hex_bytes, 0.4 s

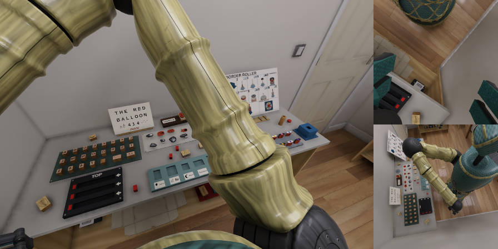R -374 422 46, 0 100 0, -77 0 -64, 112. Base. Head -40 40. Camera 682, 0 64 76, 100 0 0

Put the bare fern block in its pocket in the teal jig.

68A8048CE7FF8017C75BA800800800800800
